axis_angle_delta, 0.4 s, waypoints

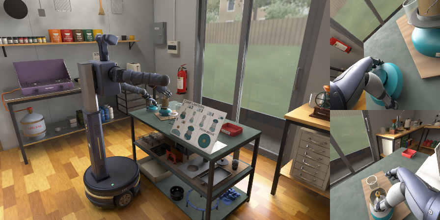R 553 -155 975, 56 31 -77, 49 -87 0, 93, tips 15 -7 124, 21 101 125, 4 101 125, -13 101 122, -27 99 105. L 545 61 765, 0 0 -100, -100 -1 0, 96, tips 15 21 118, 21 -109 123, 4 -110 124, -12 -107 121, -28 -103 103. Base. Camera -606 -1650 1503, 57 74 -35, 79 -61 -1

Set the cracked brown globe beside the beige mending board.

right position: 0.2 1.5 0.5; rotation: 0.49 -0.87 -0.01 4.1; gripper: 9.3; thumb: 0.0 0.0 0.0; index: 0.0 0.0 0.0; middle: 0.0 0.0 0.0; ring: 0.0 0.0 0.0; little: 0.0 0.2 0.0
left position: 0.0 0.0 0.1; thumb: -0.2 -0.6 0.2; index: -0.2 0.3 0.1; middle: 0.1 0.6 0.1; ring: 0.1 0.3 0.1
base: 0.0 0.0 0.0
